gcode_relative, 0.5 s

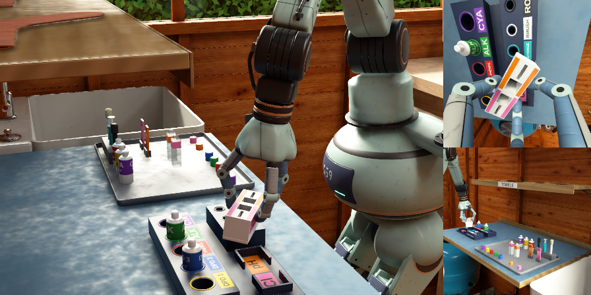R 404 368 106, 15 -5 -99, -83 53 -15, 43, tips 0 -37 147, 21 13 145, -23 13 145. Base. Camera 718 1226 512, -27 -91 -32, -96 29 -1

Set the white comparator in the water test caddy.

G91 G1 X-6.8 Y31.3 Z-17.4 A-3.9 B1.9 C27.6 S28.0
